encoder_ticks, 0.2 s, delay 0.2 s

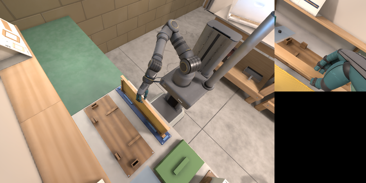R joints 104 69 103 139 -84 41 50, 424 -25 197, 8 29 -95, 100 -2 7, 14, tips 12 26 105, 20 53 105, 5 53 105. Torso joints 578. Base. Camera 700 190 892, -36 -35 -87, -77 63 6
3236,2834,3219,3625,1087,2515,2621,14,12,26,105,20,53,105,5,53,105,578,0,0,2048

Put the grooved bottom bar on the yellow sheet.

3239,2840,3205,3629,1092,2514,2606,0,14,42,99,19,45,103,5,44,101,578,0,0,2048
